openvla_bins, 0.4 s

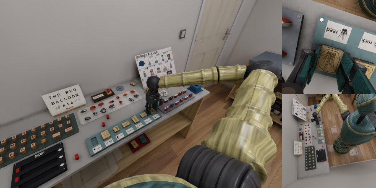R 77 110 874, 0 76 64, -83 36 -42, 41. Base. Head -40 40. Camera 682, 0 -76 -65

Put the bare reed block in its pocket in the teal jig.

128 130 130 128 128 128 74 128 128 128 128 128
